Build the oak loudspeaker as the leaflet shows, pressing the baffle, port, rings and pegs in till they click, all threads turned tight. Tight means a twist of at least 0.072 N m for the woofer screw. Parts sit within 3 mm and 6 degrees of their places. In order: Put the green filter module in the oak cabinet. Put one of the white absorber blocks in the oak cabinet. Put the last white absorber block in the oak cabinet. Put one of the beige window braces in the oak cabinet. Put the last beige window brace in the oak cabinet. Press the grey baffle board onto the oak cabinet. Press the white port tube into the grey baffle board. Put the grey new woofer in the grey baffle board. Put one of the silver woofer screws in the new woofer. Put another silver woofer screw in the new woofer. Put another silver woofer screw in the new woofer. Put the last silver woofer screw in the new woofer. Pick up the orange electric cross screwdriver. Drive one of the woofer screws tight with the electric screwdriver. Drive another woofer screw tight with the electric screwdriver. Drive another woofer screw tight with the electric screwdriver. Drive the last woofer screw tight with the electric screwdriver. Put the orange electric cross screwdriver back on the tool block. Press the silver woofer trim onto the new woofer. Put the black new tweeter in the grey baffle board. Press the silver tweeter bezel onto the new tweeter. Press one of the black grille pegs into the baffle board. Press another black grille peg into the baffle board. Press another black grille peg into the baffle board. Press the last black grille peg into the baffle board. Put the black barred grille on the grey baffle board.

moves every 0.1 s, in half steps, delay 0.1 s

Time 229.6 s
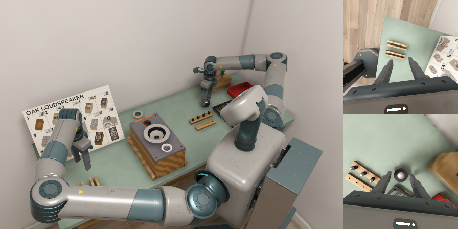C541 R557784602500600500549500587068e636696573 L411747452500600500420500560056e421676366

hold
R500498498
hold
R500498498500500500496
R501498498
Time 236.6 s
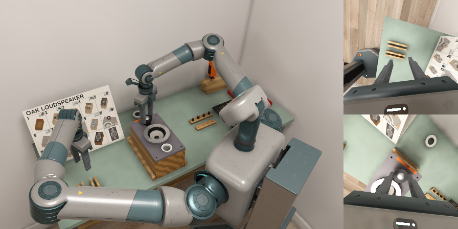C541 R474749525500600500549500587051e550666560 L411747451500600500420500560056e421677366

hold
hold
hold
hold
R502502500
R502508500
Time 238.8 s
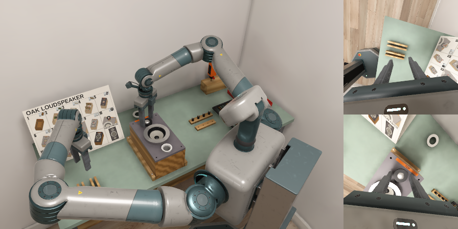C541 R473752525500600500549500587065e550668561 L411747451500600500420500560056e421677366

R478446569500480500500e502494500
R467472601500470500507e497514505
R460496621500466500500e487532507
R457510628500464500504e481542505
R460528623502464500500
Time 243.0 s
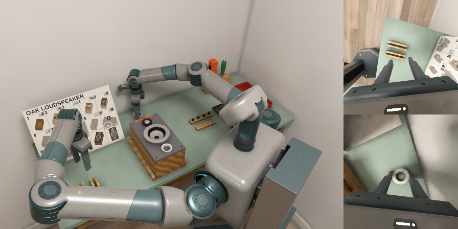C541 R456790577500600500499500600059e538703560 L411747451500600500420500560056e421677366

R503454497
R506426490500502502500
R513412476500506500500e514444505
R517398461500510500500e518432506
R524392447500516500500
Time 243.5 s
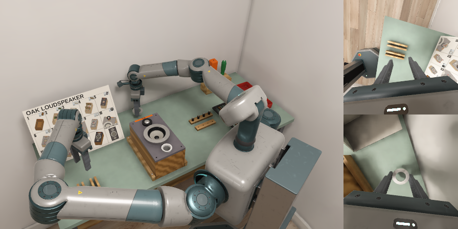C541 R456780575499600500500500600059e540697561 L411747451500600500420500560056e421677366

R527390436500518500500
R529390433500518498500
R528390431498518499500
R530392429498520499500
R534402420498522499500
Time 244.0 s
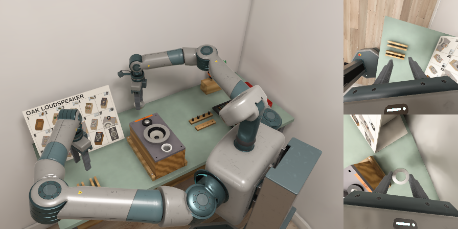C541 R460759564499600501511499599059e547680563 L411747451500600500420500560056e421677366

R538418410498526500500
R543444397500530500500e516446490
R546468386500532498500e512454489
R549486381500534498500e505460486
R548498383498532499500e501470487
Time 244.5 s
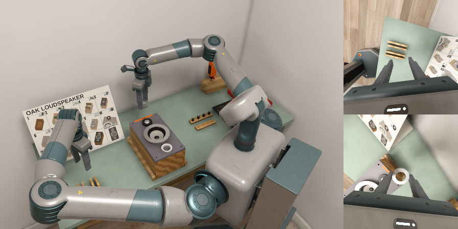C541 R468741543499600501532499595059e552667562 L411747451500600500420500560056e421677366

R538518404498526500500
R527538434498518500500
R516546465498510499500
R509542485
R505526495
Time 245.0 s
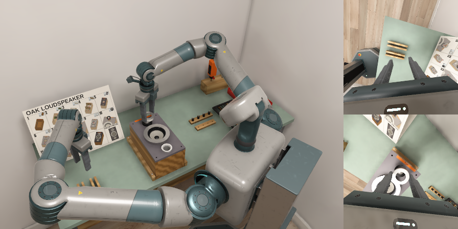C541 R475745525500600501548499588059e552664560 L411747451500600500420500560056e421677366

hold
R504502499500500502500
hold
R502498501
hold
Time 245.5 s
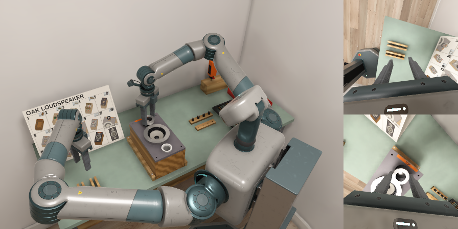C541 R476749524500600500549500587059e551666561 L411747451500600500420500560056e421677366

hold
hold
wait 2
R495500503
R487504507
R487508507
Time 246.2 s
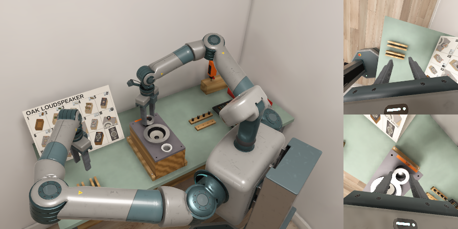C541 R475749524500600500549500587059e551666561 L411747451500600500420500560056e421677366

R493512506
R499514502
R502514501
R504516499
R504514499
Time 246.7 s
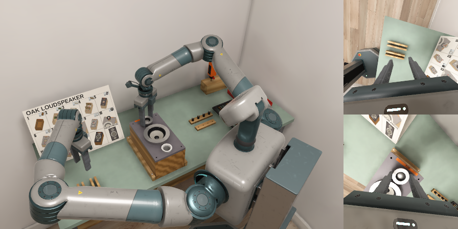C541 R473753525500600500549500587059e549668560 L411747451500600500420500560056e421677366

R502510500
hold
hold
R502500500500500500510
hold
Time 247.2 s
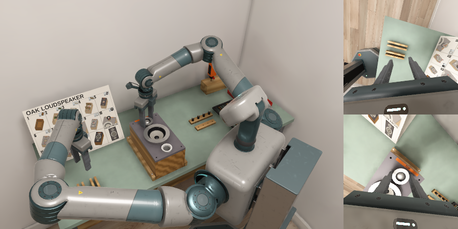C541 R474754525500600500549500587059e549669561 L411747451500600500420500560056e421677366

hold
hold
R502496500
R502486501
R502474501
R504468499
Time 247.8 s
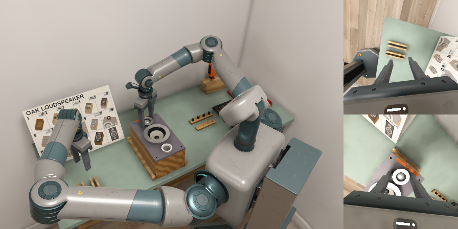C541 R473754525500600500549500587069e549669561 L411747451500600500420500560056e421677366

R504468499500500500470
hold
hold
R502498500
R502502500
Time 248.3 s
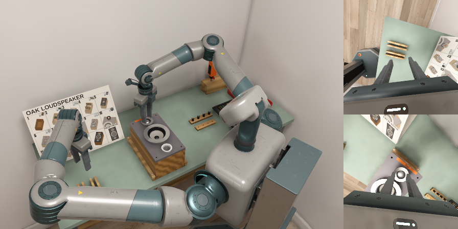C541 R473749525500600500549500587039e550667560 L411747451500600500420500560056e421677366

R504506499
R504512499
R504516501
R502516501
R502512500
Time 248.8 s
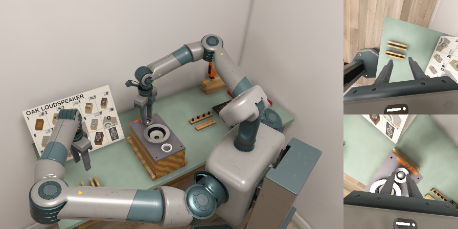C541 R474751525500600500549500587039e550667560 L411747451500600500420500560056e421677366

hold
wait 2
R502512500
R502522500
R502532500
R504538499
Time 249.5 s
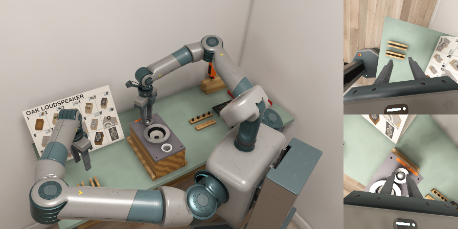C541 R473752525500600501549500587039e549668561 L411747451500600500420500560056e421677366

R504538499
hold
hold
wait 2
R504518499
R504494499e501492498
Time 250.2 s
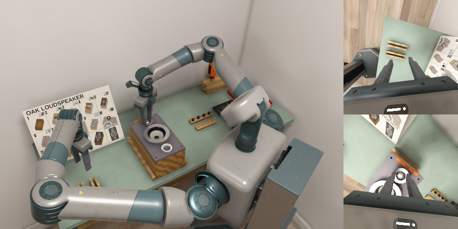C541 R473752525499600501549500587039e549669561 L411747451500600500420500560056e421677367

R504466501e507476494
R512440505
R545434524500496502500
R581452546500490502500
R609478566500488500500
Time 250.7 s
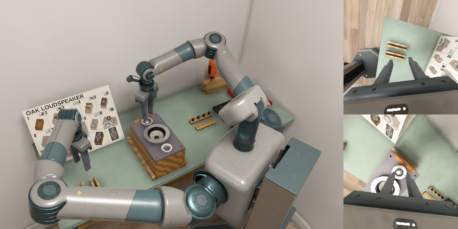C541 R477744527500600500548500588039e553664561 L411747451500600500420500560056e421677366

R617496574500486500497
R619510576500486498497e621522547
R617522574500486498500e622528542
R614538569500486498500e616540537
R609554566500488500500e613548532
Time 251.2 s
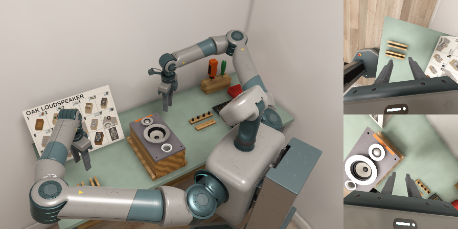C541 R501745543499600500539500592036e579666571 L411747451500600500420500560056e421677366

R604568563500488500500
R600576562500488500500
R597580561500488498500
R594582557501488498500
R585574553502490500500e585552504
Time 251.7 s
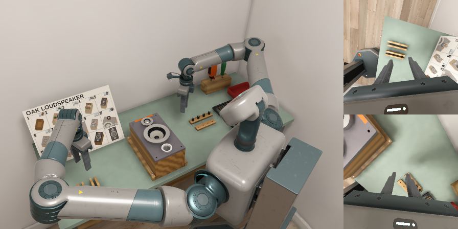C541 R523760557499600500530501595036e603678577 L411747451500600500420500560056e421677366

R574566544502492500500e570540499
R553554530500494500500
R531542517
R512526507
hold
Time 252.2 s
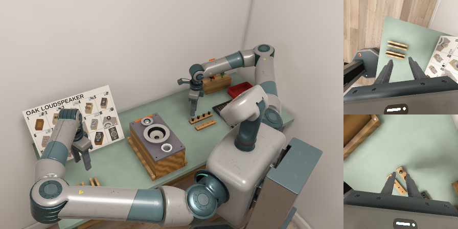C541 R535773565500600500525500597036e618687577 L411747451500600500420500560056e421677366

hold
hold
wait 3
R499498496
hold
hold
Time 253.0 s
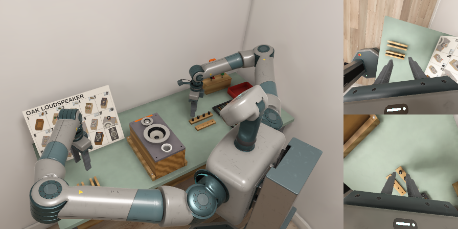C541 R535774565500600500525500597036e618688577 L411747451500600500420500560056e421677366

hold
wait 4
R502518500500500500492
R504536499500500500490
R503552497
R501554498
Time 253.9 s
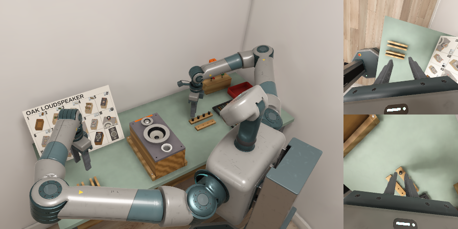C541 R535776565500600500525500597026e617689577 L411747451500600500420500560056e421677366

R501548498
R501536498
R501522498
hold
hold
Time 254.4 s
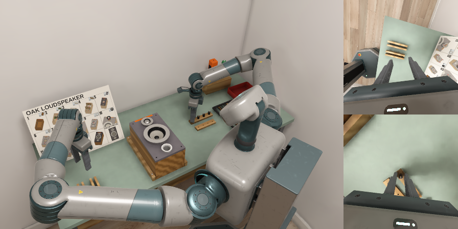C541 R536786565500600500525500597026e616693578 L411747451500600500420500560056e421677366

hold
R502498500500500500474
hold
hold
hold
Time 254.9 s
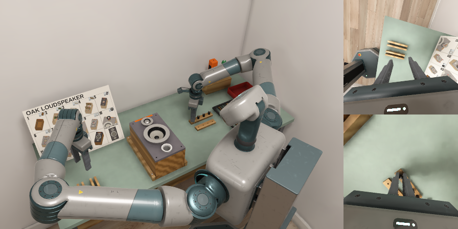C541 R536787565500600500525500597012e616693578 L411747451500600500420500560056e421677366

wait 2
R500482498
R500468498e498482499
R501454498
R501448496
R490432492
R473416484
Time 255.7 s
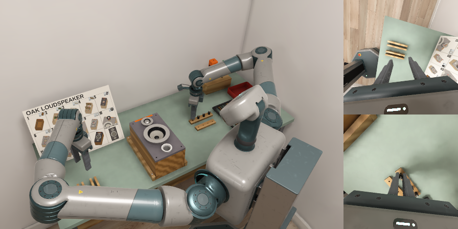C541 R536781565500600500525500597012e617690578 L411747451500600500420500560056e421676366

R450408473
R430408459e423444498
R416412453e404440495
R409416448e397438490
R407418449
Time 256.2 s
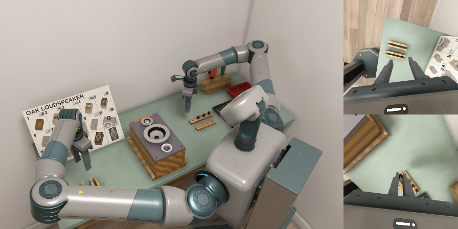C541 R525763559500600500525500597012e607681577 L411747451500600500420500560056e421677366

R409418446
R407422447
R404428445
R397440443
R393454440e383464461
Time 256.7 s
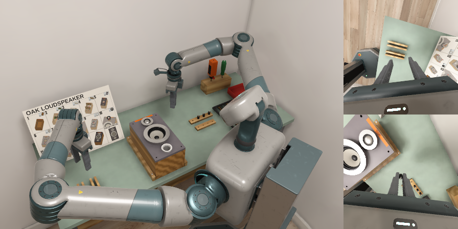C541 R506747549500600500525500597012e585669573 L411747451500600500420500560056e421677366

R388472437
R385484435
R385494435
R385498435
R388502437
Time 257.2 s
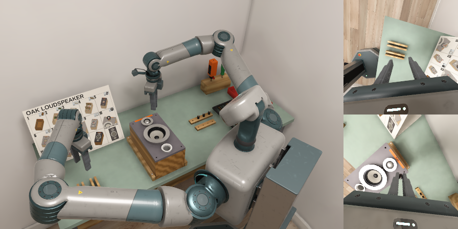C541 R480739535501600500525500597012e559664564 L411747451500600500420500560056e421676366

R393508440
R414528451e411518448
R442546467e436528466
R471550484e463528484
R493544496500500502500
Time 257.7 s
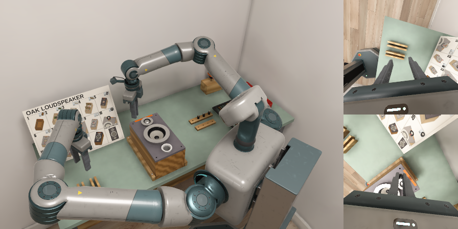C541 R459742523501600500525500597012e538666552 L411747451500600500420500560056e421677366

R500526500
hold
hold
hold
hold
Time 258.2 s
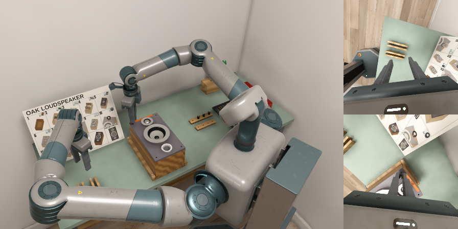C541 R457750522500600500525500597012e536669552 L411747451500600500420500560056e421677366

hold
hold
R504498501
R507498502
hold
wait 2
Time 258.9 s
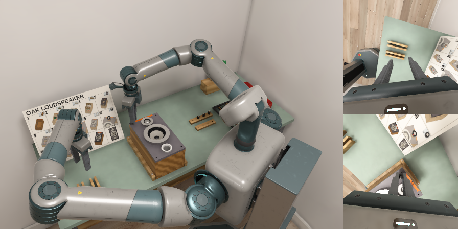C541 R457750523500600500525500597012e537669552 L411747451500600500420500560056e421677366

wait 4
R496504501
R492508502
R492514502
R496516501
R500516502
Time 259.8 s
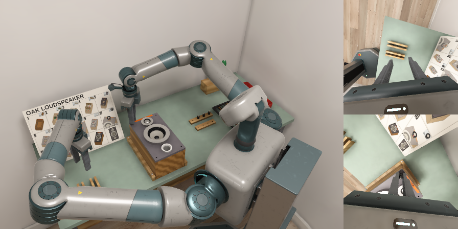C541 R456751523500600500525500597012e535670552 L411747451500600500420500560056e421677366

R504516501
R502518501
R502524501
R502528501
R502532501
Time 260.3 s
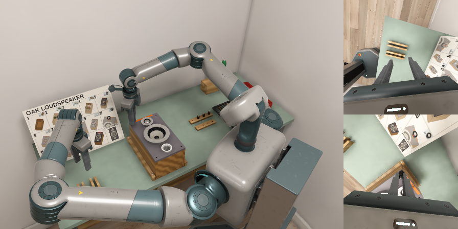C541 R456753523500600500525500597012e535672552 L411747451500600501420500560056e421676366

hold
R502530501
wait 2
R502514501
R502508501
R502500501
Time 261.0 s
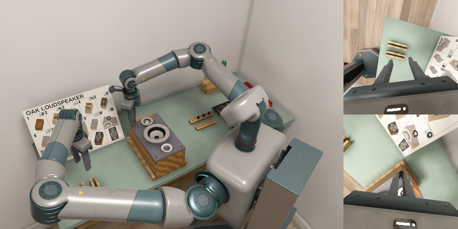C541 R456754523500600500525500597012e535673552 L411747451500600500420500560056e421677366

R502494501
hold
hold
hold
R502494500500500502512
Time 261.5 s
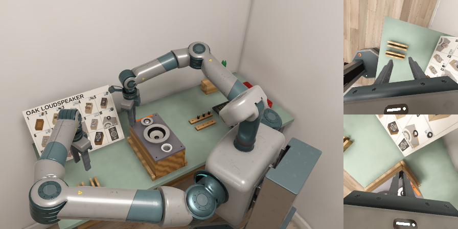C541 R456754523500600500525500597012e535673552 L411747451500600500420500560056e421677366

hold
hold
R504498501
R504488501
R504466501
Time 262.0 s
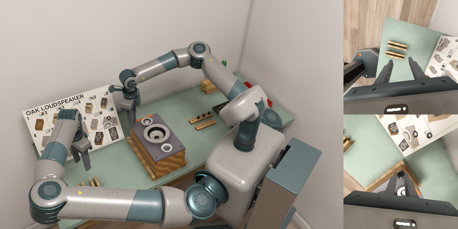C541 R456754523500600500525500597024e535672552 L411747451500600500420500560056e421676366

R509444502
R516426506
R542432521500500500503
R577454539
R606478554
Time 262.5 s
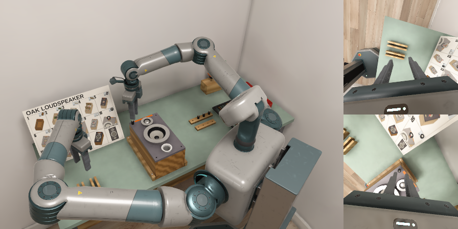C541 R460742525499600500525500597027e539667553 L411747451500600500420500560056e421677366

R620496563e607494560
R623504565500500498503e611500557
R622512563500500498500e614508554
R622514563500500498503e615516550
R622520563e618520545
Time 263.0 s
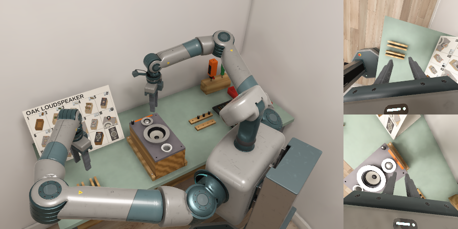C541 R484742538499600500525500597033e562665565 L411747451500600500420500560056e421677366

R622528563
R618538560
R615548558
R611556557
R608562556500500500503
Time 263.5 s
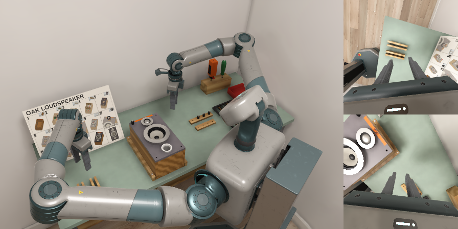C541 R510750551500600500525500597033e589671574 L411747451500600500420500560056e421677366

R606566554e606548511
R607568552
R605566552
R601562551
R591556546
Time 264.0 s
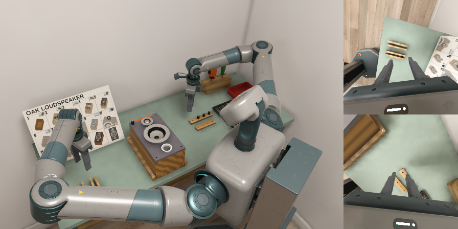C541 R532764564499600500525500597036e614682577 L411747451500600500420500560056e421677366

R571548536
R545542522
R521530509
R509516502
hold
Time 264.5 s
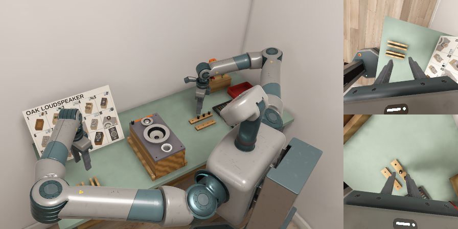C541 R544774570499600500525500597036e628691575 L411747451500600500420500560056e421677366

hold
R501498498
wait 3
R499498496
hold
R499498496
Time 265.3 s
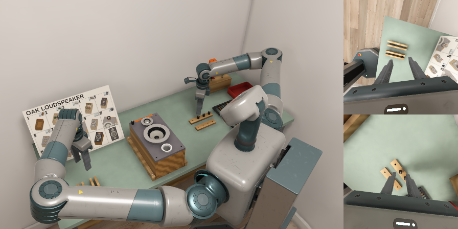C541 R544774570500600500525500597036e628691575 L411747451500600500420500560056e421677366

R499498496
hold
hold
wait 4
R502518500500500500491
R502536500500500500490e486504503
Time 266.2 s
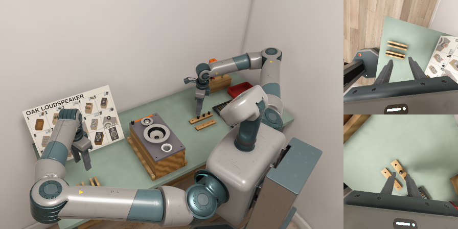C541 R544774569500600500525500597036e628691575 L411747451500600500420500560056e421677366

R502552500
R500554500
R501548498
R501536498
R501522498
